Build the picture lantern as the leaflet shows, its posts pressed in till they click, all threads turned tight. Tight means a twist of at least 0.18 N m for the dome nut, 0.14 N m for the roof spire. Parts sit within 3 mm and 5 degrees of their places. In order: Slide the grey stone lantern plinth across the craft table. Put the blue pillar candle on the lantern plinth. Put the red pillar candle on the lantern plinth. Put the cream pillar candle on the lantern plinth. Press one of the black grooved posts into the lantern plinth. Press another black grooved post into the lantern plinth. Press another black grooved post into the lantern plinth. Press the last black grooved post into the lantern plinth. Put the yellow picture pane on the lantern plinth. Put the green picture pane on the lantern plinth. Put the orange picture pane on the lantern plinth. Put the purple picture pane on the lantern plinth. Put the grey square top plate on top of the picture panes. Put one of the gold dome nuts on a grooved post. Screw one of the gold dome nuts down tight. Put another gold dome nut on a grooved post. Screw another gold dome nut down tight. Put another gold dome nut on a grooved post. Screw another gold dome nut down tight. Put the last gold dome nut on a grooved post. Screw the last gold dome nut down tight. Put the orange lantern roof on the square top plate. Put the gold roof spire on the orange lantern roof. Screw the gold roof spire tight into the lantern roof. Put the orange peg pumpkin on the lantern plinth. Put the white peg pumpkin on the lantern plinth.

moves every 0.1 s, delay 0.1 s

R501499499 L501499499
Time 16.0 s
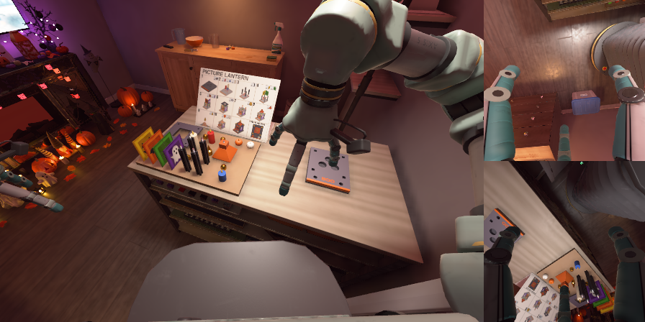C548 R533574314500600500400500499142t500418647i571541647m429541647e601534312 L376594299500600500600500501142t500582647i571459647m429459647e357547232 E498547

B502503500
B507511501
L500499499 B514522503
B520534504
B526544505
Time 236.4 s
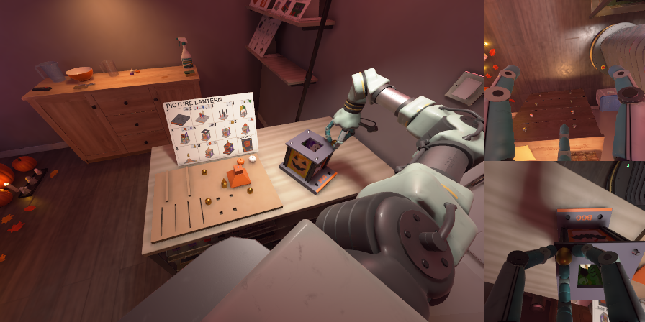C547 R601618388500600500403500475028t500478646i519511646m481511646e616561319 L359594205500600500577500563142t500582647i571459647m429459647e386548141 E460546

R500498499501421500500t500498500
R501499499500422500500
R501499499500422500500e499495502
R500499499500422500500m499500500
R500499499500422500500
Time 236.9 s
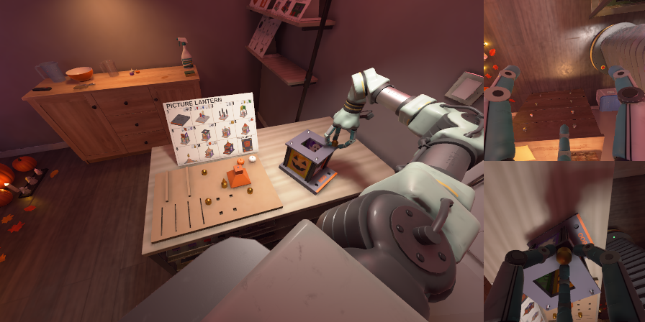C547 R601619388500600500473499404031t500476646i521512646m480512646e616560319 L359594205500600500577500563142t500582647i571459647m429459647e386548141 E460546

R500498499500421500500e499498500
R500498498500421500500
R500498499500421500500
R500499499500422500500
R500499499500422500500
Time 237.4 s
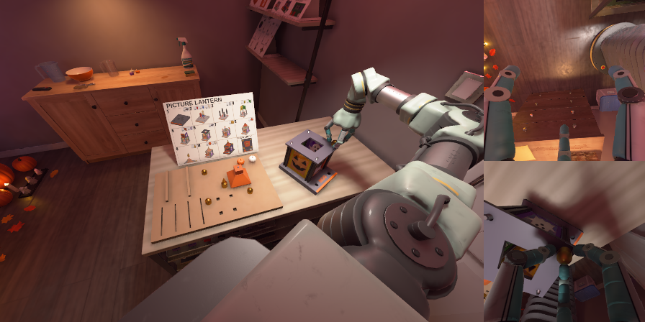C547 R601618388500600499570499429032t500476646i521512646m479512646e616558319 L359594205500600500577500563142t500582647i571459647m429459647e386548141 E460546

R500499499500422500500e498499501
R500498499500421500500t500503500i497498500m503498500
R500498499500421500500t500504500m504498500
R501498499500425500500t500504500i496498500
R501499499500445500500t500504500i496498500m504498500
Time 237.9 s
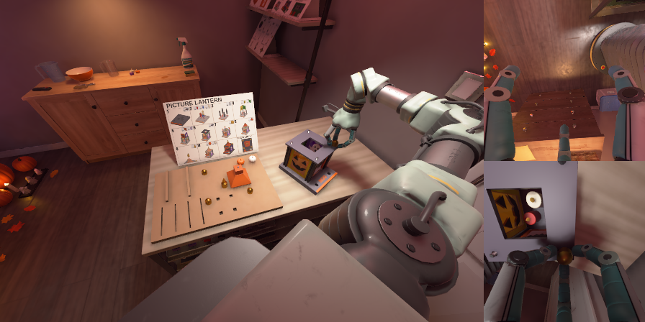C547 R601618388501600500597499525026t500479646i519511646m482510646e616557319 L359594205500600500577500563142t500582647i571459647m429459647e386548141 E460546

R501499499500468500500t500504500i496498500m504498500
Rt500504500i501500500m504498500
Rt500502499i497497498m503498498
Rt500507497i491493495m509495495
Rt500508496i488492494m511494494
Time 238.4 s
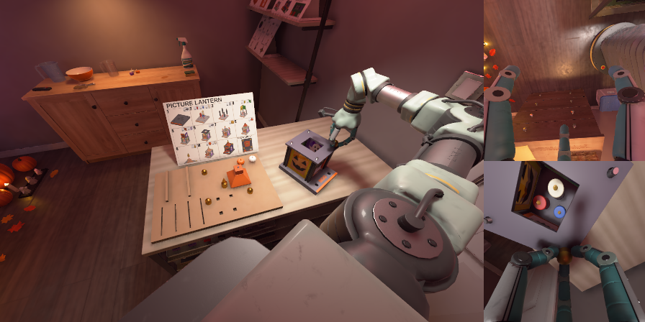C547 R601618388501600500581499559021t500482647i516510646m484509646e616556319 L359594205500600500577500563142t500582647i571459647m429459647e386548141 E460546

hold
Rt500508496
R500498498
Rm511495494
Rt500508496
Rt500509496i489492494m512494494
hold
Ri488492494
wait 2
R500498498500523500500t500510495i487491493m513493493
R500498498500546500500e498504501
R500499498500566500500 Le499500501
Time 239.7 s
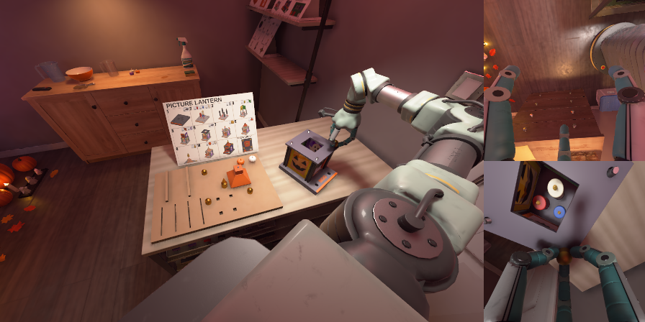C547 R601619388501600500583499556020t500482646i516510646m485509646e616556319 L359594205500600500577500563142t500582647i571459647m429459647e386548141 E460546

R500498499500575500500
R500498499500577500500t500511495i485492492m512491493e498504500
R500498499500578500500i484492492
R500498499500578500500m512490493
R500498499500578500500
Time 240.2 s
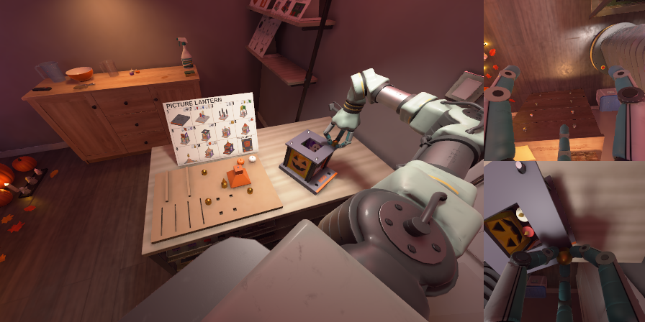C547 R601619388500600499594499467019t500482646i516509646m486509646e616558319 L359594205500600500577500563142t500582647i571459647m429459647e386548141 E460546

R500498499500579500500e499504499
R500498499500579500500
R500498499501579500500
R500498498500578500500
R500498498500578500500e500505499
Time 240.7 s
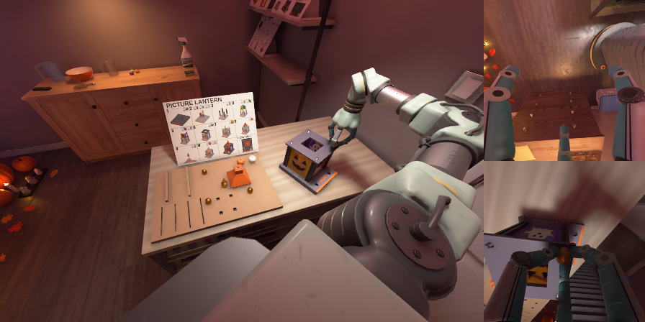C547 R601619388500600499518499402019t500482646i516509646m485509646e616559319 L359594205500600500577500563142t500582647i571459647m429459647e386548141 E460546

R501498498500578500500 Le500498500
R501499499500579500500e499507500
R501498499500579500500
R500499499500579500500
R500498498500578500500
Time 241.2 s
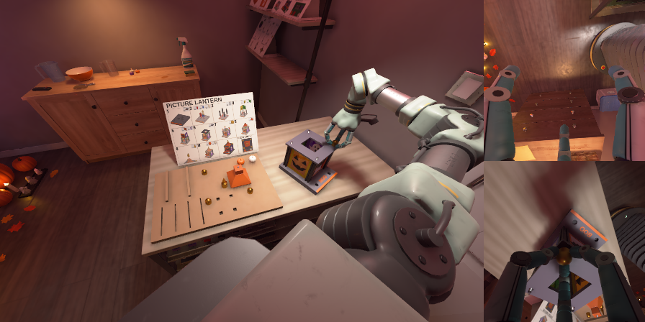C547 R601619388499600500424500434019t500482646i515509646m485509646e616561319 L359594205500600500577500563142t500582647i571459647m429459647e386548141 E460546

R500499498500578500500e499506500
R501498498500578500500
R501498498500579500500
R501498498500579500500e499506500
R500499498500579500500
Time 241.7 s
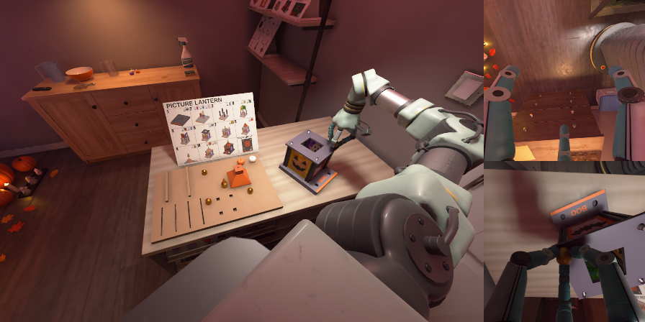C547 R601619388500600501405500532019t500482646i515510646m485509646e616563318 L359594205500600500577500563142t500582647i571459647m429459647e386548141 E460546

R500499498500571500500t500509496i489493494m510493494
R500498498500532500500t500503499i496498499m504497499
R500498498500486500500t500499500i501500500m499500500e499499502
R500498498500448500500t500498500i502501500m498501500
R500499498500430500500t500496500i503501500m498501500
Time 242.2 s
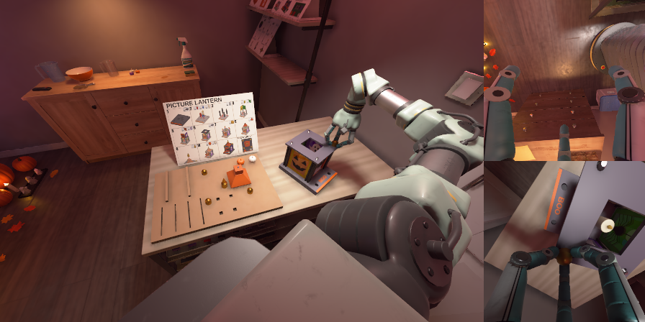C547 R601619388500600501448500586021t500482646i516511646m484509647e616564319 L359594205500600500577500563142t500582647i571459647m429459647e386548141 E460546

R500499499500424500500m499502500e500495500
R500499499500422500500t500498500i502501500
R500498499500422500500m500501499
R500498499500421500500m499501499e499496502
R500498499500422500500t500499500i501500500m498501500
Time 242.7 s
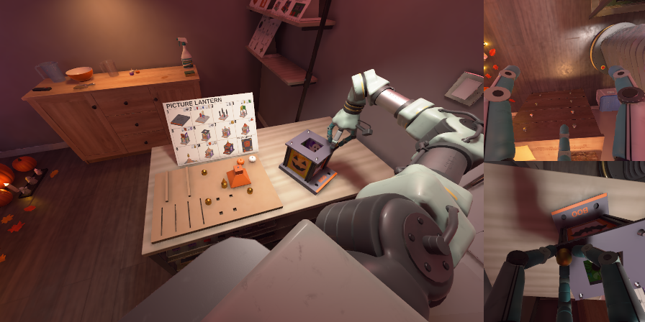C547 R601619388500600500400500505028t500478646i519512646m481511647e616562319 L359595205500600500577500563142t500582647i571459647m429459647e386548141 E460546

R500498499500421500500
R501499499500422500500i501500500
R501499499501421500500t500499500i501500500
R500499499500422500500e499497501
R500498499500421500500
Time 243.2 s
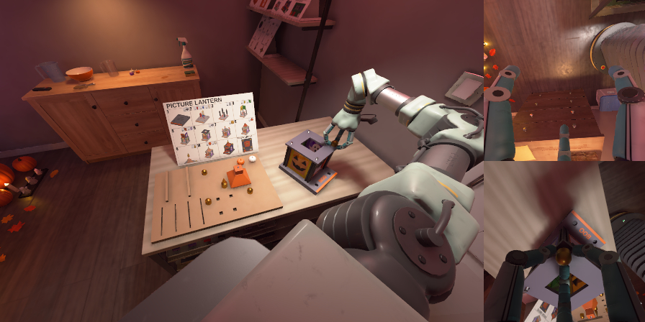C547 R601619388500600500445499416030t500477646i520512646m480512646e616560319 L359594205500600500577500563142t500582647i571459647m429459647e386548141 E460546

R500498499500422500500
R501498499500422500500
R500499499500422501500
R500499499500421500500e498498501
R500499499500421500500
